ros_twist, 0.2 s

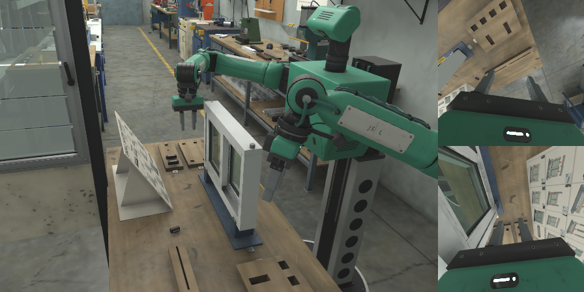R 551 -162 1072, 0 0 -100, 100 0 0, 32. L 505 470 1184, 24 0 -97, 63 76 15, 72. Base. Camera 800 1012 1577, -27 -86 -44, -96 29 2

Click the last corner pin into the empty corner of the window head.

right_twist: {linear: {x: 0.023, y: -0.210, z: -0.118}, angular: {x: 0.00, y: 0.00, z: 0.00}}
right_gripper: {position: 0.032}
left_twist: {linear: {x: 0.000, y: 0.000, z: 0.000}, angular: {x: 0.00, y: 0.00, z: 0.00}}
left_gripper: {position: 0.072}
cmd_vel: {linear: {x: 0.000, y: 0.000}, angular: {z: 0.00}}
